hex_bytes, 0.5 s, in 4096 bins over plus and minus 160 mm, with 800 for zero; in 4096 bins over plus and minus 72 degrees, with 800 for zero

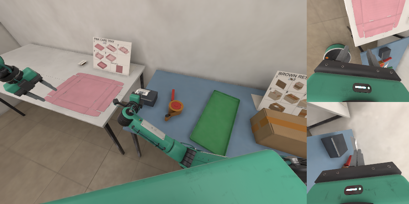R -75 487 492, 23 21 95, 12 -98 19, 0. L -510 387 390, 21 95 23, 61 -31 73, 59. Base. Head -11 49. Camera 697, 0 75 66, 100 -1 0

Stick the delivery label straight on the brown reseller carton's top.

56599083D6ADB4885DFFF364C08A527957F6B7DBB1800800800800800
